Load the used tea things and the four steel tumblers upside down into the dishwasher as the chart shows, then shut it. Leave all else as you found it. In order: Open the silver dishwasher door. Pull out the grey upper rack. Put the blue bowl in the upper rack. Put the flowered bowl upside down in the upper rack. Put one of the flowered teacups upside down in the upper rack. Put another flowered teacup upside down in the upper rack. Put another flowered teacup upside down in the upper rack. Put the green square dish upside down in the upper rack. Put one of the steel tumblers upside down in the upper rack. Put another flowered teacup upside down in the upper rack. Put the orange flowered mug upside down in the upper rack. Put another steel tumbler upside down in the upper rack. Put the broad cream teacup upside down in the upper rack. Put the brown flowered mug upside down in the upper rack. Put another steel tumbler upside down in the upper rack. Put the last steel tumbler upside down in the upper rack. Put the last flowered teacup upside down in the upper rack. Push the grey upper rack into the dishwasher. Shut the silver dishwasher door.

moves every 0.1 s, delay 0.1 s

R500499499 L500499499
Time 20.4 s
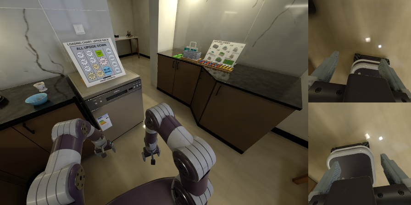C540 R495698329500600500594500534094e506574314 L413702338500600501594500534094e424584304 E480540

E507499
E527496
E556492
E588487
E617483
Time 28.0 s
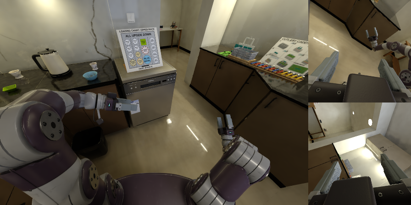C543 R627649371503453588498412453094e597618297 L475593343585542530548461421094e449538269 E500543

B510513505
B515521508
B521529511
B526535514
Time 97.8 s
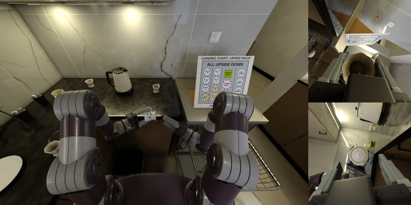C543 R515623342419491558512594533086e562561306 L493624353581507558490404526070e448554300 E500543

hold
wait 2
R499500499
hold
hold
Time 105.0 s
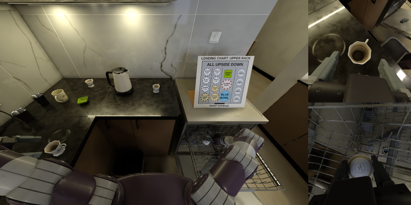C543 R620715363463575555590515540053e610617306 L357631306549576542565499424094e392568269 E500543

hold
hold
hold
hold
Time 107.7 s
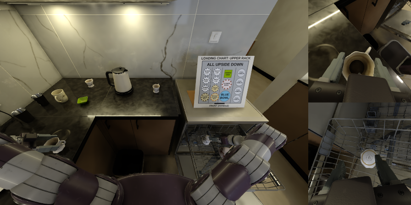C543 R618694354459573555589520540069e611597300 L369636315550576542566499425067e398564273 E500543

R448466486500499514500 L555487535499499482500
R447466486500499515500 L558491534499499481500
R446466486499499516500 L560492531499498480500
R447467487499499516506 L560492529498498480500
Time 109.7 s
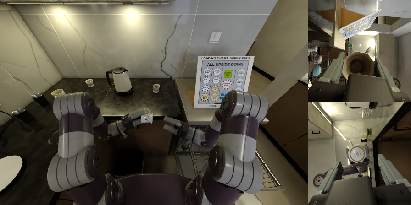C543 R514622336411500546505599510083e564556301 L489621348588492546497401488067e440560304 E500543

Re499501500
R500500499500500501500
R498499500
R487499507500498500500 L500499499500500499500
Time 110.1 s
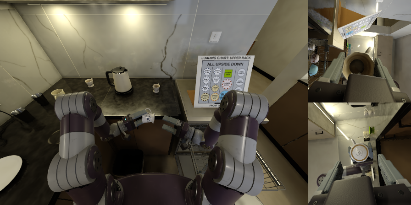C543 R513621336411498546503600509083e562555300 L490620348588492547496401490067e442559304 E500543

R475499514501497499500
R469499516501497499500
R470499513
R476499509500499500500
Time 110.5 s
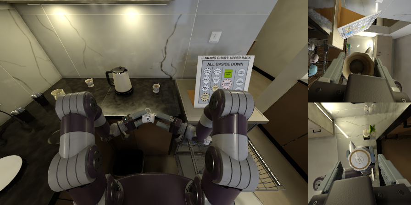C543 R503621342409498542503599510083e556555302 L490620348588491547495401490067e442559304 E500543

R482499507
R490499504
hold
hold
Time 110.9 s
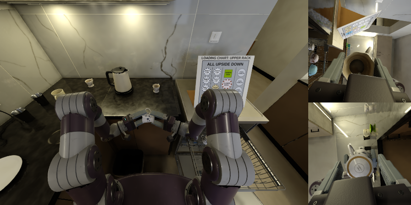C543 R496621345409498542502600509083e550555304 L490620348588491547495401490067e442559304 E500543

R501499499500500500460
R500499499500500500460
R500499499501500500460
R500500499500500500490
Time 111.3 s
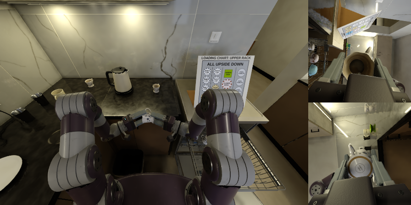C543 R496620345409498542502599510054e550555304 L490620348588491547495401489067e442559305 E500543

R500500499500500499490
R500499499500500499490
hold
R500500499
hold
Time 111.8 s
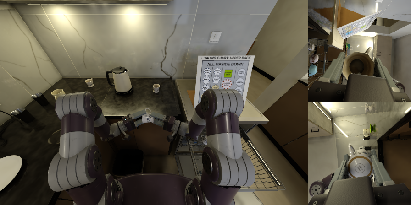C543 R496620345409498542503600510054e550555304 L490620348588491547495401490067e442560305 E500543

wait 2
B497501496
B488503483
B476506465
B465509449
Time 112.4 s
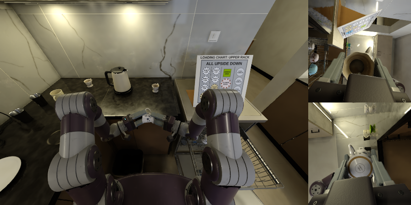C543 R496621344409498542503600509054e550555301 L490621348588491547495401490067e442559303 E500543

L500497495 B458512438
B456513434
B457512436
B463510445
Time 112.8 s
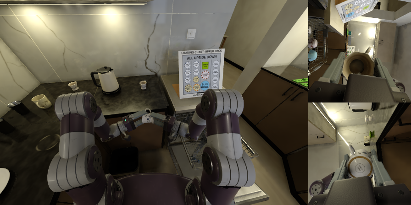C543 R496620344409498542502599510054e550555300 L490620348588491547495401489067e442559304 E500543

B473507460
B485504478
B500502487
B518505480
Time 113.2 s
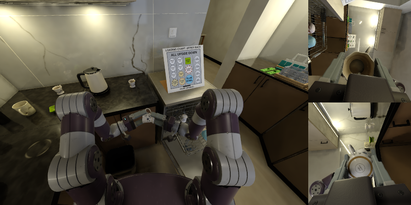C543 R496620345409498542503599510054e550555305 L490620349588491547495401489067e442560306 E500543

B534509463
B545513449
B548513444
B544512449
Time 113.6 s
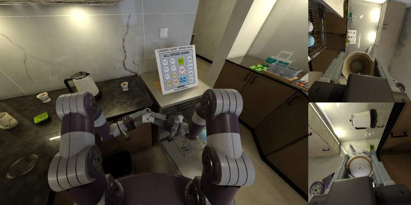C543 R496620345409498542502599510054e550555307 L490620349588491547495401489067e442560310 E500543

B533509462
B516505480
hold
hold
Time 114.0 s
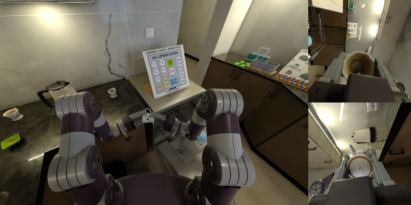C543 R497621343409499542503600509054e550555301 L490621347588491547495401490067e442559302 E500543

hold
hold
hold
hold
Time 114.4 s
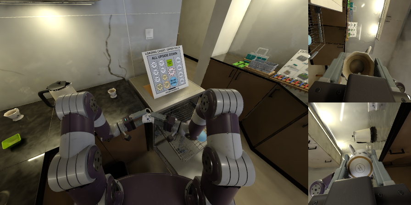C543 R496620345409498542502600510054e550555304 L490620348588491547495401490067e442560305 E500543

hold
hold
hold
R500499499500500500500 L500499499500500500527
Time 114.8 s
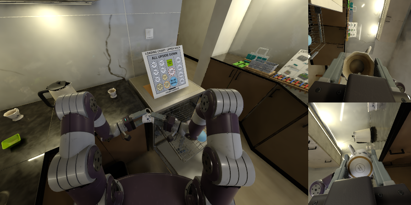C543 R496620345409498542502600510054e550555304 L490620348588491547495401490067e442559305 E500543

R500499499 L500499499
hold
hold
R501499499 L499500499
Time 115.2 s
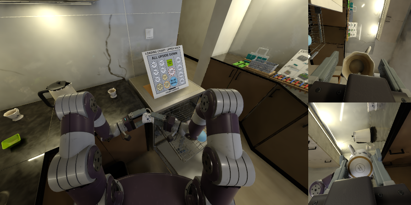C543 R496620345409498542503600509054e550555304 L490620348588491547495401490094e442559304 E500543

R507499496 L485501492502500501500
R515500492 L467503484505499504500
R517506494501498497500 L467503489511498509500
R514513499502497493500 L478502500518498514500
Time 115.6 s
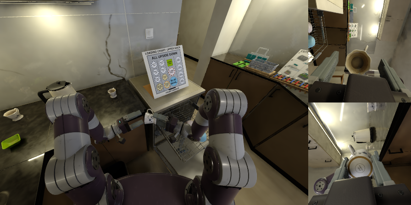C543 R501621343409499542503599510054e552555303 L481621344587492548500401485094e437560303 E500543

R510519506503496490500 L489502510522498518500
R507521510503495489500 L492502514523497519500
R505522511503495488500 L492502514523497519500
R505522511504495488500 L491502514522498519500
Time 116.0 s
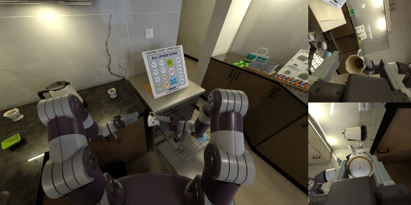C543 R504628345407509536515598514054e556557306 L476622348587498549521411459094e434559300 E500543

R507522511504495488500 L491501514523498520500
R508523512503495488500 L491502515522498520500
R509523512503495487500 L490502515522498520500
R510522512503495487500 L489501516521498520500
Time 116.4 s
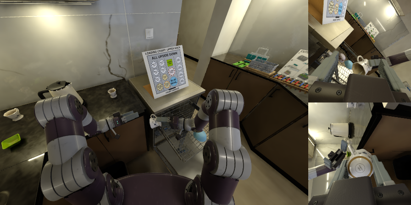C543 R507638351407523530530593521054e557561310 L472624355585506552544439434094e434558299 E500543

R512522513503495488500 L489501516521499520500
R513522513503495488500 L489502516521499521500
R514522513504495488500 L488502517521499521500
R515522513504495488500 L486501517521500521500
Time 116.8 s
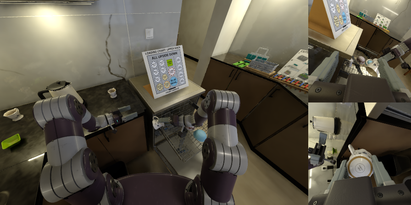C543 R511648356411538524544585528054e559564314 L467625362582514556558477422094e434557298 E500543

R516522513503496488500 L486501517520500521500
R517522513503496488500 L486502517520500522500
R517521513503495488500 L485502517519500522500
R518521514503495488500 L484502517519500522500
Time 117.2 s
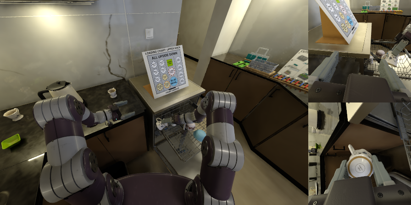C543 R519659363418554519557574536054e560568317 L461626370576522562556526422094e434558298 E500543

R519520514503496489500 L484501518519501523500
R519519514503496489500 L483501518518501523500
R520519513502496489500 L483501518518501524500
R520519513502496489500 L482501518517501524500
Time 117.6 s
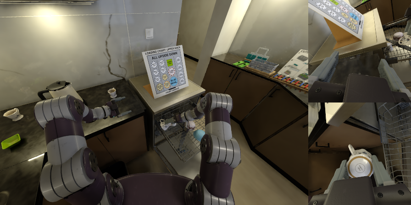C543 R527668369426566516565562543054e562573321 L454627378569528567540562433094e433559298 E500543

R520519514503496489500 L481501518517502524500
R520518514503496490500 L481501517516502524500
R521517514502496490500 L480502517516502525500
R521517513502496490500 L480502518515503525500
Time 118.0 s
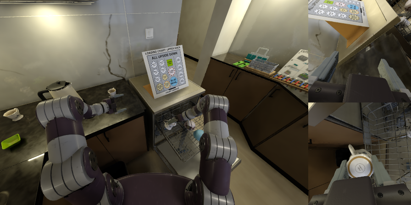C543 R536676376436576514571550550054e564578324 L446627386560534572511586451094e433560299 E500543

R521517513503496490500 L479501518514503525500
R522517514503496490500 L479501518514503526500
R522517514502496490500 L478501517514503526500
R522516514502496490500 L478501516513503526500
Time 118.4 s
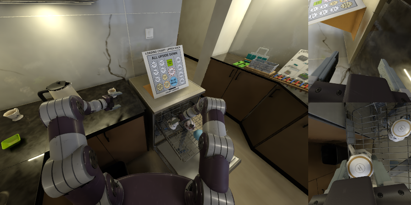C543 R545684382447584513574538556054e565584328 L437628394550539577474592470094e431562301 E500543

R523516514502496490500 L477501517512504527500
R523516514502497491500 L477501516511504527500
R522516514502497491500 L477501516510504527500
R521516513502496491500 L476501516510504528500
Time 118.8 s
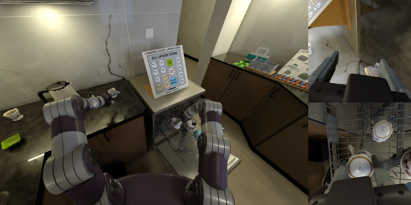C543 R553690387456589512575528560054e567592331 L428629401541542581443581486094e430565303 E500543

R518517511502497492500 L476501516509504528500
R514520509502498494500 L475501515508504528500
R509520506501499496500 L475501515508504528500
R505519502501499498500 L474501515507505528500
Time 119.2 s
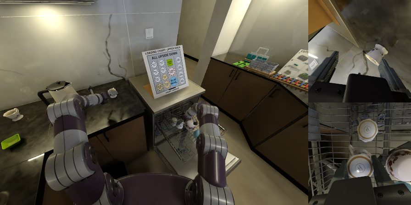C543 R561700393467593512574518564054e568601333 L416630409527546585412548502094e428568306 E500543

R502518500 L474501515506505528500
R500516499 L475502516505504528500
R500514499 L482508524504503522500
R500513499 L491514533502502514500
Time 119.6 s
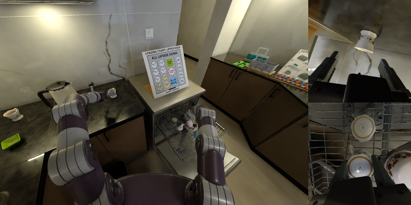C543 R562707394468594513574517565054e568608334 L406631416514547587401509511094e426573309 E500543

R500510499 L498513527501501506500
L500506511
L501499500501499500500
hold
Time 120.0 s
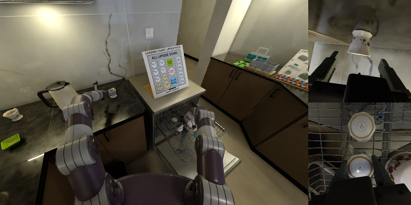C543 R562711393468594513574517565054e568612334 L405636425511547587401500513094e425581316 E500543

hold
hold
hold
hold
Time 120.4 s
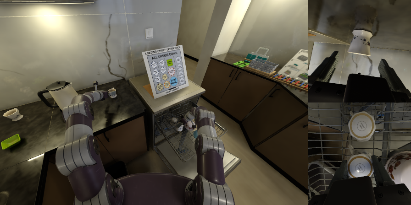C543 R562711393468594513574517565054e568612334 L405635425511547588401500512094e425581316 E500543

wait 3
R500500499
R500503498
R499504498
R499505498
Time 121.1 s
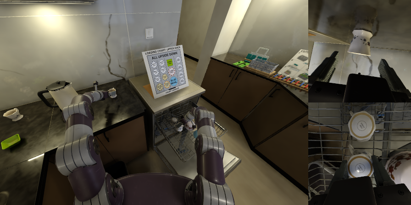C543 R562712393468594513574517565054e568613334 L405635425511547588401500512094e425581316 E500543

R500504499
R500504499
R500504499
R500505499
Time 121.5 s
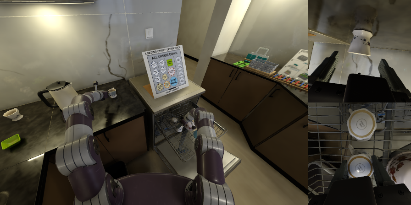C543 R562714393468594513574517565054e568615334 L405635425511547588401500512094e425581316 E500543

R501505499
R501504499
R500504499
R500499499
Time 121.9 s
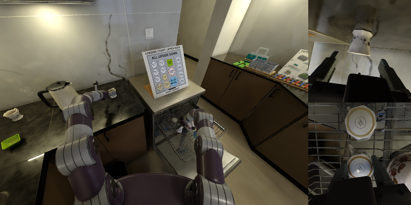C543 R562716393467594513574517565054e569617334 L405635425511547588401500512094e425581316 E500543

hold
hold
hold
hold
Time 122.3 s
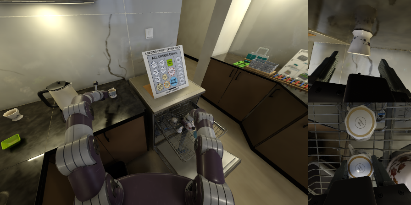C543 R562716393468594513574517565054e569617334 L405635425511547588401500512094e425581316 E500543

hold
R500499499500500500516
hold
hold
hold
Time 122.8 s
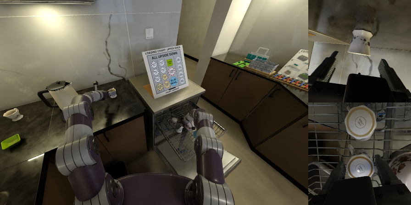C543 R562716393468594513574517565070e568617334 L405635425511547588401500512094e425581316 E500543

R500497499 L501501502
R502491498 L502507514
R505484498 L504513524
R507476497 L504515527
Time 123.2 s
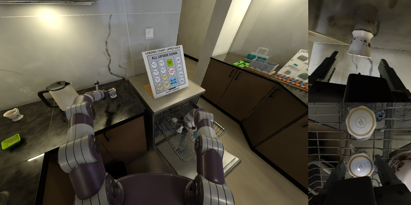C543 R563714393468594513574517565070e569615335 L405637429511547587401500512094e425584318 E500543

R508471496 L503513524
R508469496 L503509519
R507473496 L502506514501500501460
R504484497 L501502507501500501460
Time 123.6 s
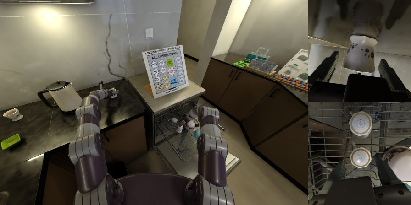C543 R566703392468594513574516565070e570605333 L407643439511548587401501512092e425594326 E500543

L500500501501500500460
L500500499501500500490
L500500499500500500490
L500500499500499500490
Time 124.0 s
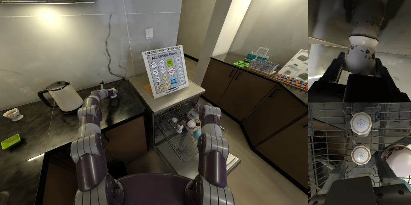C543 R566700391468594513574517565070e571602332 L407643440511547588401500513067e425597327 E500543

hold
L501500499500500500500
hold
hold
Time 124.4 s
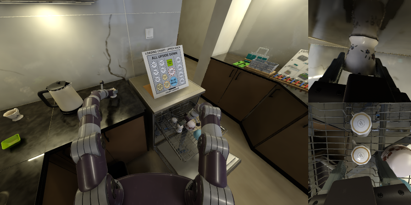C543 R566700391468594513574517565070e571602332 L407643440511547588401500512067e425597327 E500543

hold
R495481499505498501500 L501483498
R488464499512494503503 L505467495499500498500
R482456498518491505500 L522464483494500491500
R477458495523489507503 L541475470489500485500
